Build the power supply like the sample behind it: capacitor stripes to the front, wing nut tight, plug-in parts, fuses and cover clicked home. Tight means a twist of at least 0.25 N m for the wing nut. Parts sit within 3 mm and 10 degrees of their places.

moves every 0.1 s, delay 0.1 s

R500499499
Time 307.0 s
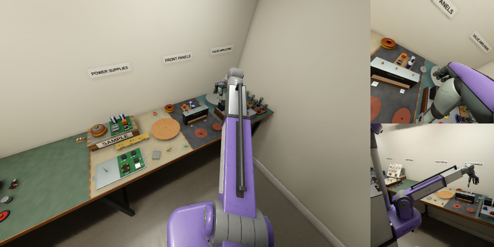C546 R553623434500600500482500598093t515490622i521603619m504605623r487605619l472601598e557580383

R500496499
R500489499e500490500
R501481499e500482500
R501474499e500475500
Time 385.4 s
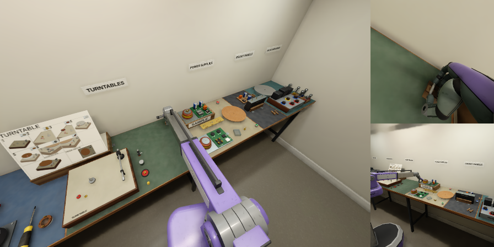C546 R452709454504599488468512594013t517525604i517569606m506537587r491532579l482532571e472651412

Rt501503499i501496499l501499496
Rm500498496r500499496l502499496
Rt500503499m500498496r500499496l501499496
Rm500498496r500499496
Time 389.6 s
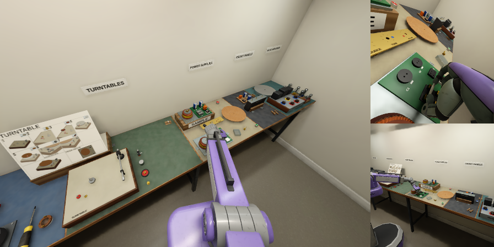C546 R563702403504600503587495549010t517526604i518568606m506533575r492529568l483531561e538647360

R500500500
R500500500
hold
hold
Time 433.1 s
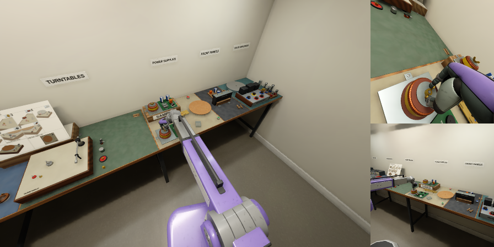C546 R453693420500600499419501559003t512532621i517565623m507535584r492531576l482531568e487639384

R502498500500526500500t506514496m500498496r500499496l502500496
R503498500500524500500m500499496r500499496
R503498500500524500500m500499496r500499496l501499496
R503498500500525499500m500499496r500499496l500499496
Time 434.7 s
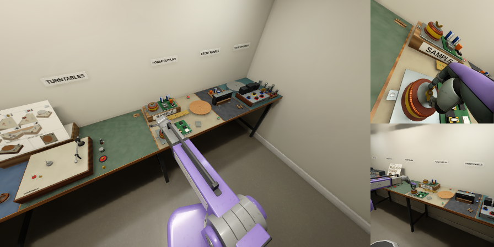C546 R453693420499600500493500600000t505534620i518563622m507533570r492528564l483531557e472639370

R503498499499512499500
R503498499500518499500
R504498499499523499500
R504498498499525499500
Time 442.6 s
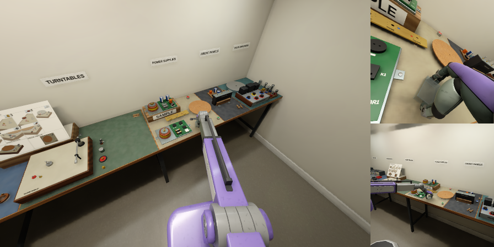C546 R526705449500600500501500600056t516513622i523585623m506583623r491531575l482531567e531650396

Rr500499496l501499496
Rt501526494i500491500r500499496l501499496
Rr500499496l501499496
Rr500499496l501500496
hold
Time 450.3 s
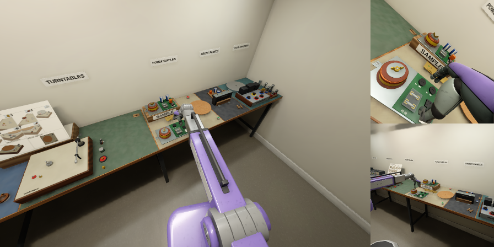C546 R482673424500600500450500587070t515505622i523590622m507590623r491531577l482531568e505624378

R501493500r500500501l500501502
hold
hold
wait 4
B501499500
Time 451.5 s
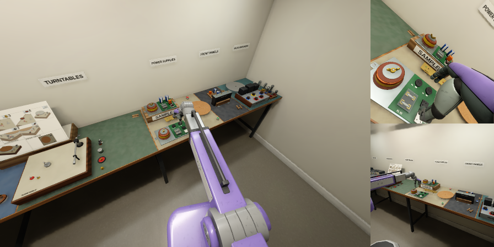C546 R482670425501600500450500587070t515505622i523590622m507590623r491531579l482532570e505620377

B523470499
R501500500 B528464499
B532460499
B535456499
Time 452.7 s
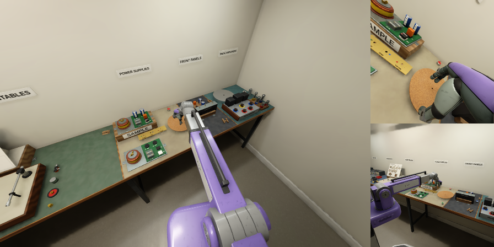C546 R482671424500600500450500587070t515505622i523590622m507590623r491531579l482532570e503621375

B544444499
B542446499
B541448499
B538452499
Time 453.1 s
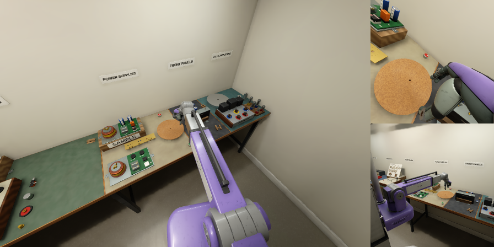C546 R482671424500600500450500587070t515505622i523590622m507590623r491531579l482532570e503621375

B535456500
B531460500
B527465499
B523470499
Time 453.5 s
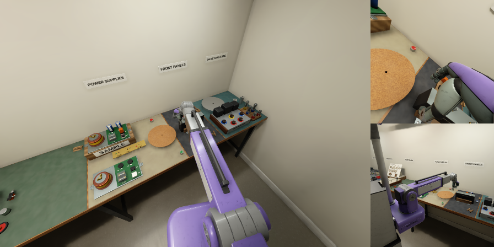C546 R482671424500600500450500587070t515505622i523590622m507590623r491531579l482532570e504621376

B519476500
B514482500
B509488500
hold
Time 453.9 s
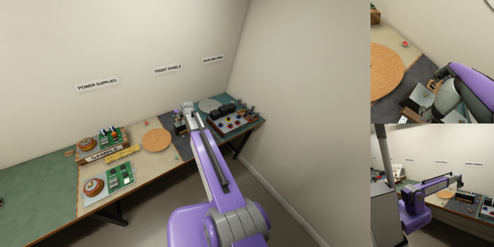C546 R482671424500600500450500587070t515505622i523590622m507590623r491531579l482532570e505621377

hold
hold
hold
hold
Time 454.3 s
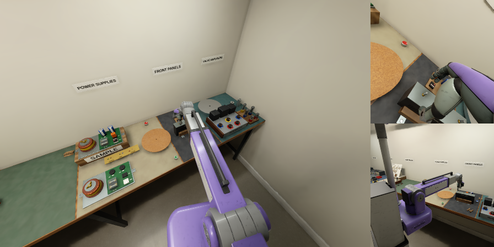C546 R482671424500600500450500587070t515505622i523590622m507590623r491531579l482532570e506621378

hold
hold
R499497510t500502500i500492501m500497500
R497496522500501500500t500506500i500489501m500494500
R495496538500502500500t500509500i500487500m500490500
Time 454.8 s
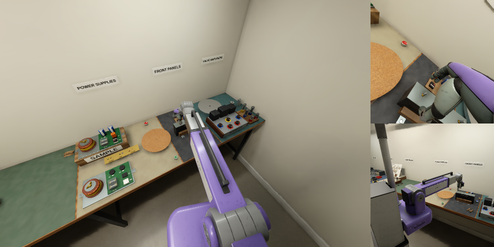C546 R482670426500600500450500587069t515506622i523589622m507590623r491531579l482532570e505620379

R493498549500503500500t500510500i500489500m500489500
R492499558500504500500t500508500i500492500m500489500
R491502561501504500500t500506500i500497500m500495500
R491510561501504501500t500505500i500498500m500495500
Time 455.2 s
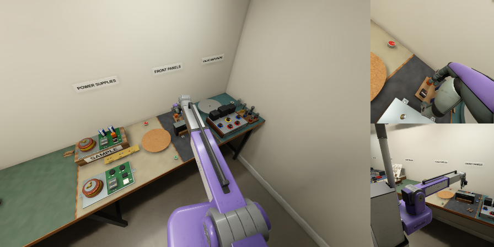C546 R479670444501600499453501588045t515516622i523574623m507578623r491531579l482532570e501620397

R492521555501504501500t500499500i500498500m500499500
R495534538501504500500t500501499i500495499m500495499r500500498l501500500
R497541519501503500500t500499500i500499500m500499500r500500499l500501501
R499537506t500504500m500499500
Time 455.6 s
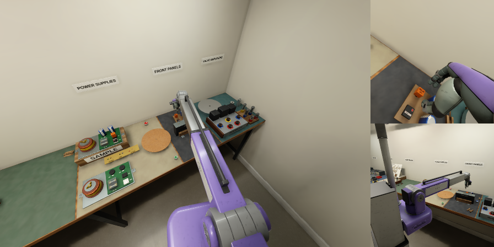C546 R476678466500600499458501591039t515519622i523571623m507573623r491531578l482532570e497626418

R501526500t500508499i500498500m500498500r500500499l500501500
R501514498t501518496i499492499m499492498r500499496l501499497
R501504499t500501500i500501500m500500501r500499500l501500500
Rm500502501r500500501
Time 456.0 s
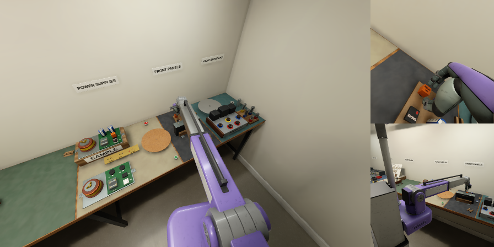C546 R475690468500600500459500591027t516527621i523568623m506570622r491531577l482532569e496637419

Rt499492502l500501502
R501499499m500502500
R500501502
R499506507500499500500r500500499
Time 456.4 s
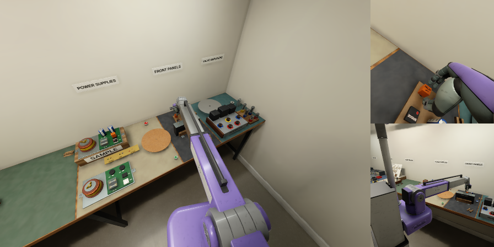C546 R475690468500600500459500591033t515524622i523571623m506572623r491531579l482532570e496637419

R499512511500498500500
R499518512500498500500
R499518509500498500500
R500515504
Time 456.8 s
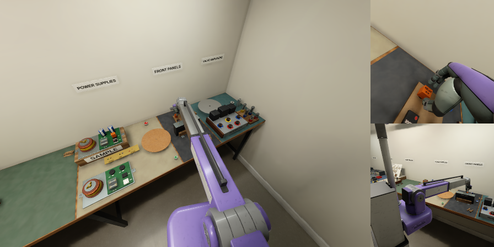C546 R475695472500600500458500591034t515523622i523572623m506572623r491532578l482532570e496641424

R501510500
hold
hold
hold
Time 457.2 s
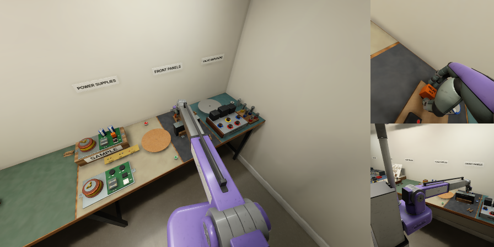C546 R474700473501600500457500590034t515523622i523572623m506572623r491532578l482532570e496646425

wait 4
Rt500504500i500497500m500496500
Rt500505500i500496500m500495500
R500499499500501500500t500505500i500496500m500495500
Rt500504500i500495500m500495500
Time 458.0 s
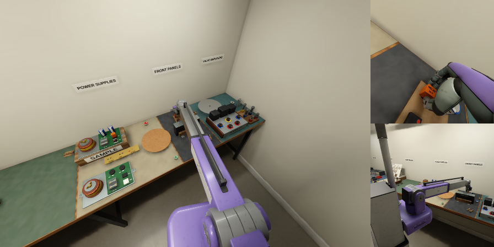C546 R474700473501600500457500590027t515527622i523569623m506568623r491532578l482532570e496646425

Rt500504500i500495500m500495500
Rt500504500i500495500m500495500
Rt500501500i500495499m500495500
Rt500503499i500498500m500498499
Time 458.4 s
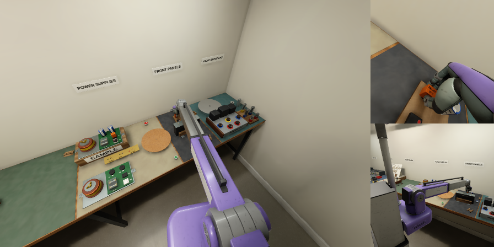C546 R474700473501600500457501590020t515529622i523564623m506564623r491532578l482532570e495646425

Rt501510497i500497499m500496498r500499497l501499498
Rt501516494i499495499m500495497r500499496l501499496
Rt501516494i499493498m499493497r500499496l502499496
Rt501515495i499492498m499492497r500499496l502500496
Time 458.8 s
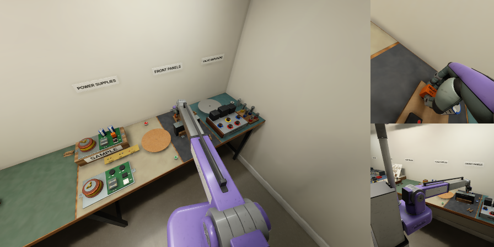C546 R474700473501600500457501590018t515531621i524564623m507564623r491531576l482532567e495646425

Ri499491498r500499496l502500496
Rr500499496l501499496
Rr500499496l501499496
R501492499i499492498r500499496l500499496
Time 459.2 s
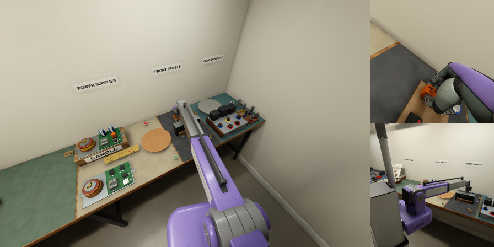C546 R474700473501600500457501590017t515531621i524563623m506563623r492530572l484531562e495646425

R501482499
R498469493r500499496l500500498
R493458484r500500496l500501498
R485456471
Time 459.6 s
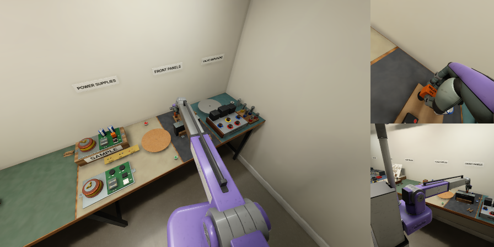C546 R473692471501600500457500590017t515531622i524563623m506563623r492529568l483530558e495640424

R478466457r500500496
R473478447500499500500
R470488442
R469495441
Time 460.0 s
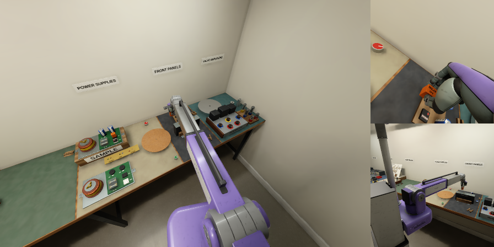C546 R464679454501600500457500590017t515531622i524563623m506563623r492529565l483531557e488628409

R468499440
R469499441499499501500
R470499441
R470499441
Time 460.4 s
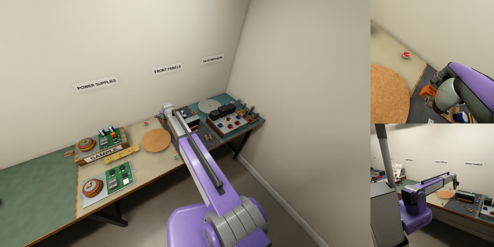C546 R451679430500600500456500590017t515531622i524563623m506563623r492528565l483531557e479628386

R469499441500499500500
R468498440
R469498441
R470499441499499500500
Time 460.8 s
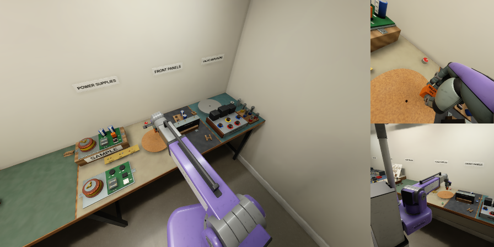C546 R438679406500600501456500590017t515531622i524563623m506563623r492528565l483531557e469628364

R470499442
R469499441
R469499441499499501500
R469499441
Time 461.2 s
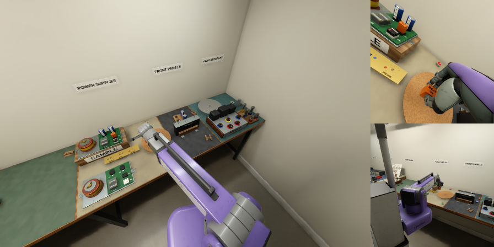C546 R425679382501600500455500589017t515531622i524563623m506563623r492528565l483531557e460627343

R469499441
R469499441500499500500
R470500442
R469503442499499500500
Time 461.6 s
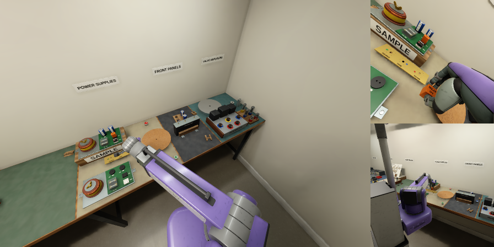C546 R413679358500600501454499589017t515531622i524563623m506563623r492528565l483531557e451627323

R469508442
R473516448
R479526458
R486530472
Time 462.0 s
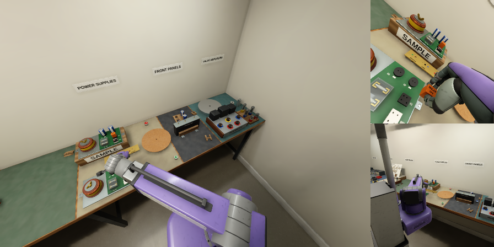C546 R401684336501600500454500589017t515531622i524563623m506563623r492528565l483531557e441630305

R493528486
R499519496
R501509500
hold
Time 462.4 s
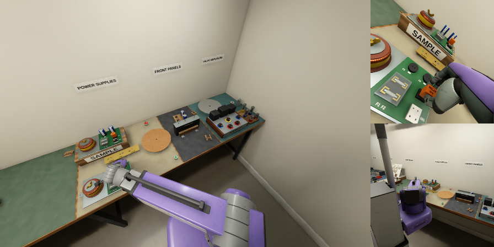C546 R398694331500600500454500589017t515531622i524563623m506563623r492528565l483531557e438639299

hold
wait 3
Rt503514495m500492497r500500498
R500499501
hold
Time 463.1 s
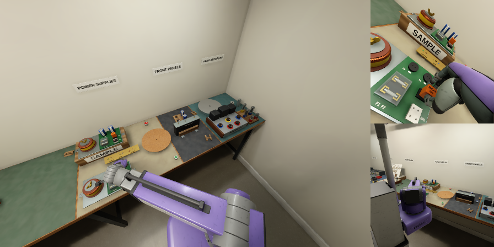C546 R398694331500600500453500589017t516531622i524563623m506563623r492528565l483531556e438639299

hold
hold
R501503501500495500500
R501507502500491500500
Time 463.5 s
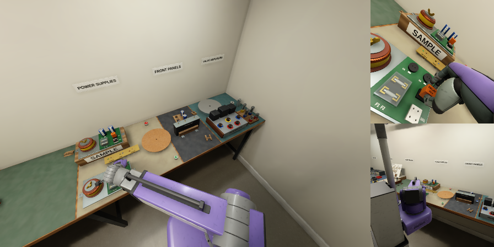C546 R398694331500600500453500588017t516531622i524563623m506563623r492528564l483531556e437639299

R502505502500493501500
hold
R501501500t500514495i498491498
hold
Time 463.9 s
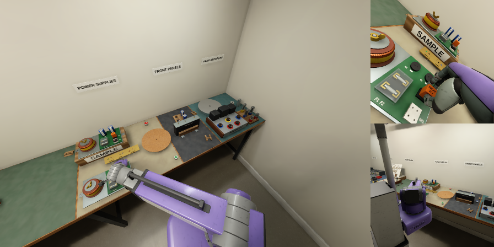C546 R398696332500600500446500584017t517531622i524563623m506563623r492528564l483531556e439641301

hold
R501502500t502524490i498486496m499488494r500501499l501500502
R501504500t504536482i497479493m499481491
R501506500t505537480i497478492m499480490l501500501
R501507500t505537480
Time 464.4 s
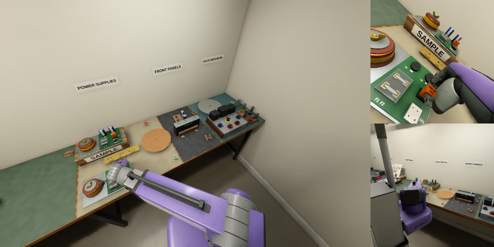C546 R398696332500600500446500584016t516531621i523563623m506562622r492529565l483531557e439641301

R501509500m497481491
R501511500t504537480i499479493m496482491
R501512500
R501513500500500499500
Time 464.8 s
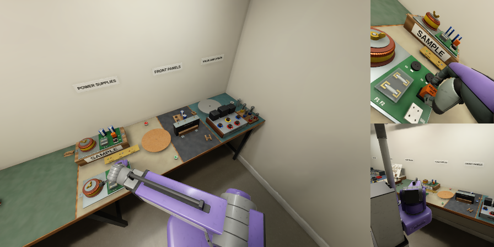C546 R397697332499600500446500584016t517532621i522562623m509562622r492529565l483531557e439642301

R500515500
R500514499
R500515499
R499500501500500500500
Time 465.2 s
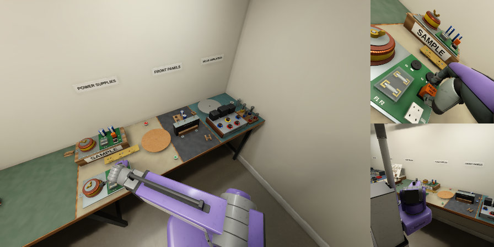C546 R397698332499600500446499584015t518531621i526562623m511561622r492529565l483531557e438643301

R499500500
hold
Rt503539479i495481494r499500498
R500502500
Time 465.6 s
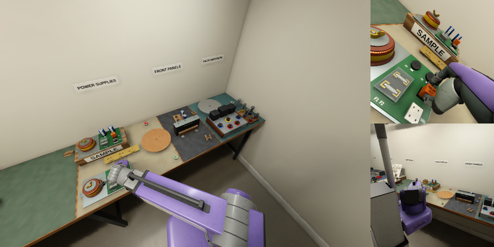C546 R398698332500600501447499585016t518531621i525562623m511561622r492529565l483531557e439643301

hold
R501499500
hold
hold
hold
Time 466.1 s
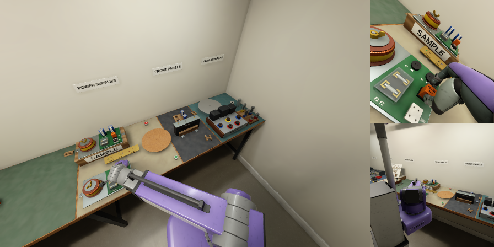C546 R398698332500600500446499584016t517531621i523562623m510561622r492529565l483531557e439643301

R500501500t503534483i497484495m495483492
R500502500t501515495i499493499m497494498r500500499l501500500
R500502500499500499500t501500500i501500500m501500500r501500500l501500500
R501502500t500499500i501501500m502501500r499500500l500500501
R501502500500499500500i500501500r499500500l500500501
Rt500500499m501501499r499500500
Rt500499499i499502500m500502499
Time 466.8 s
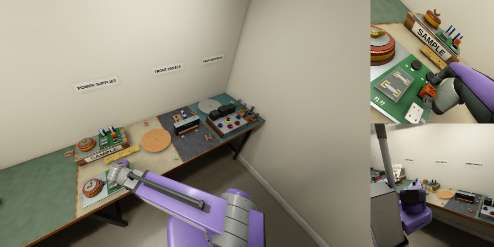C546 R398698332500600500446500584020t517528622i524563623m511563622r492529565l483531557e439643301

R501498500t500495500i499506500m500506500r500500502l500500502
R501487500t499493501i500510500m499508501r500500503l500500505
R501474500t498496501i500507500m498506501r500502509l500501509
R501468500i500502499l500500506
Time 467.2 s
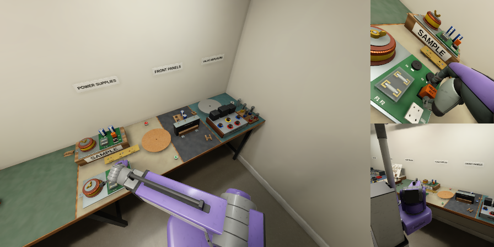C546 R398697332500600500446500584029t517525621i523569624m510568622r492529567l482531559e440642301

R501470500t499501500r500502506l500500506
R500481500m498500500r500501503l500501505
Rm498500500r500501503l500501505
R501499500l500501502
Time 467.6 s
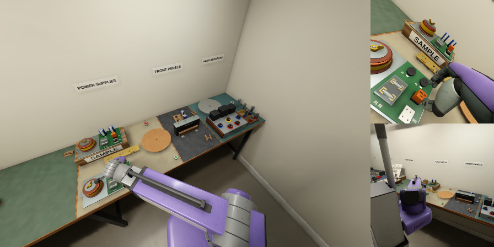C546 R398686332500600500446500584033t515523622i523571623m508571623r492531575l482531567e440633301

Rl500501502
R501499500
Rl500500502 B504498500
B515493500
Rl500500501 B530488500
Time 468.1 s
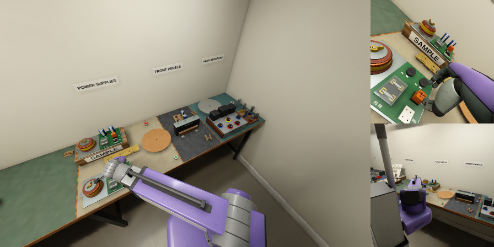C546 R398686332500600500446500584033t515523622i523571623m507571623r492532578l482532570e440633301

B540483500
B541482500
B534485500
B519492500
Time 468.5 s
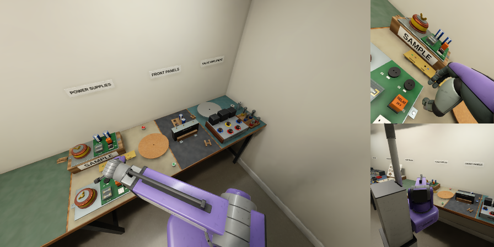C546 R398686331500600500446500584033t515523622i523571623m507571623r492532578l482532570e440633300

hold
hold
hold
hold
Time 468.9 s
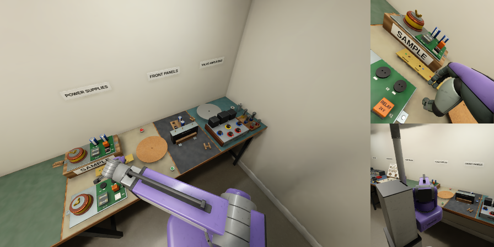C546 R398686331500600500446500584033t515523622i523571623m507571623r492532578l482532570e440633301

hold
hold
R501497500t500499500i500502500m500501500
R501488500t500496500i500505500m500505500
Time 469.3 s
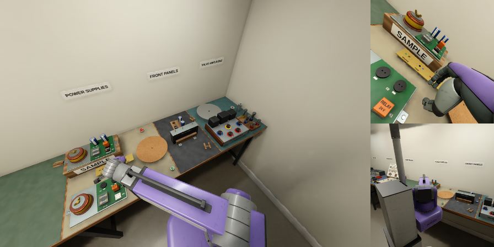C546 R398686332500600500446500584033t515523622i523571623m507571623r492532578l482532570e440633301

R504477503t500494500i500507500m500507500
R514471516500502500500
R525471530500505500500
R535479542500509500500
